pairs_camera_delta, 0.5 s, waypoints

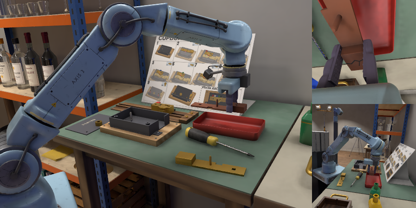R 233 1 854, 7 95 31, 54 -30 79, 32. Base. Camera 375, -7 -94 -32

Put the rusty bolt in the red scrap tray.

position x=+35 y=+25 z=+3 rotation rx=+0.5 ry=-0.6 rz=-0.4 grip=-30 | base forward=+0 left=+0 turn_left=+0.0
